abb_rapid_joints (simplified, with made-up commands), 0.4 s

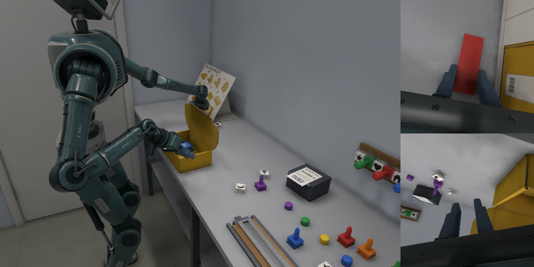R joints -19 43 -22 138 -4 -61 13, 370 -217 896, 75 7 -66, -43 81 -40, 24. L joints 48 27 -48 42 24 -83 -73, 544 437 779, -6 46 -88, 100 10 -1, 35. Torso joints 457. Base. Camera 197 -1142 1456, 20 87 -44, 97 -23 0
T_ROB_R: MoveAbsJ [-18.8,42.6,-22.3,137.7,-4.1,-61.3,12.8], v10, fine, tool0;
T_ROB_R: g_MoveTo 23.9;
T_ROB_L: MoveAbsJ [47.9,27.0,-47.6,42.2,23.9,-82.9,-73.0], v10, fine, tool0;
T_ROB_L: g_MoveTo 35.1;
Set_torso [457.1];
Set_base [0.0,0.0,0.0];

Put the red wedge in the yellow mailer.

T_ROB_L: MoveAbsJ [45.7,33.9,-45.5,61.5,25.9,-95.9,-70.1], v200, fine, tool0;
T_ROB_L: g_MoveTo 30.2;
Set_base [-0.2,-0.1,0.0];
